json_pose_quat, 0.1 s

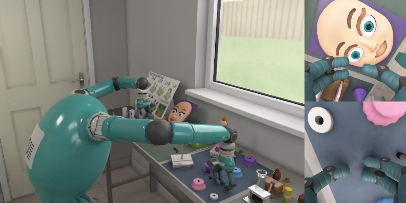R 440 -586 5, -2 -1 -100, 17 98 -2, 19, tips 0 -17 130, 12 22 135, -12 16 131. L 420 82 78, -1 0 -100, -94 -35 1, 20, tips 0 19 130, 12 -18 131, -12 -17 131. Base. Camera -289 -1266 675, 48 83 -30, 86 -50 -1
{"right": {"position": [0.440, -0.586, 0.005], "rotation": [0.009, -0.087, -0.996, 0.007], "gripper": 0.019, "thumb": [0.000, -0.017, 0.130], "index": [0.012, 0.022, 0.135], "middle": [-0.012, 0.016, 0.131]}, "left": {"position": [0.420, 0.082, 0.078], "rotation": [0.002, 0.820, -0.572, -0.004], "gripper": 0.020, "thumb": [0.000, 0.019, 0.130], "index": [0.012, -0.018, 0.131], "middle": [-0.012, -0.017, 0.131]}, "base": [0.000, 0.000, 0.000]}

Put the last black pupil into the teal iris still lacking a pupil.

{"right": {"position": [0.438, -0.581, 0.025], "rotation": [0.009, -0.070, -0.997, 0.007], "gripper": 0.016, "index": [0.012, 0.017, 0.132]}, "left": {"gripper": 0.019, "thumb": [0.000, 0.020, 0.130], "index": [0.012, -0.017, 0.131]}}
